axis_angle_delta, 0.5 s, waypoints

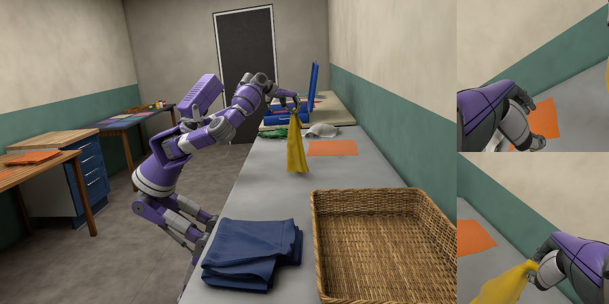R 665 -58 322, 25 11 -96, 92 29 28, 0, tips 17 43 122, 21 58 125, 4 58 124, -13 55 121. L 576 194 304, 26 0 -97, -95 -17 -25, 49, tips 15 -14 124, 21 -79 125, 4 -79 125, -12 -79 122. Base. Camera 711 -1601 608, -23 93 -28, 97 21 -12

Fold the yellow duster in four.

right position: -0.1 -1.1 -0.5; rotation: 0.50 0.40 -0.77 1.7; thumb: 0.0 0.6 -0.2; index: 0.0 -0.6 -0.2; middle: 0.0 -0.1 0.0; ring: 0.0 0.0 0.0
left position: -0.3 -0.3 -0.5; rotation: 0.09 0.62 -0.78 1.2; gripper: 4.9; thumb: 0.0 0.0 0.0; index: 0.0 0.1 0.0; middle: 0.0 0.1 0.0; ring: 0.0 0.0 0.0
base: 0.0 0.0 0.0
